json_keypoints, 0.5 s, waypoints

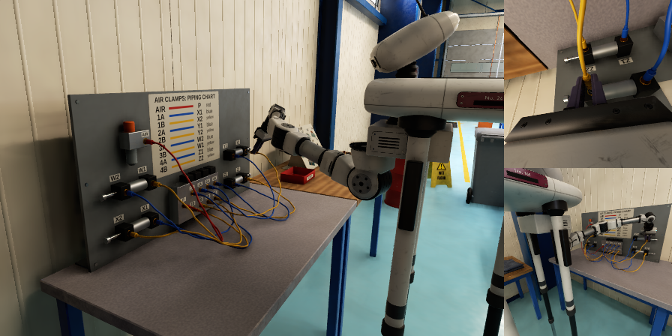R 859 -426 1103, 50 1 -86, 1 100 1, 14. Base. Camera 63 1070 1443, 46 -85 -24, -88 -48 1
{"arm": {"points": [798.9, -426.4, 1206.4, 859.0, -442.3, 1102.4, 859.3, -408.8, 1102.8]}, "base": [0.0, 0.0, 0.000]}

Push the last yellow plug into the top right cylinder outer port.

{"arm": {"points": [825.6, -427.0, 1205.1, 886.6, -436.5, 1101.7, 886.7, -416.5, 1101.9]}}
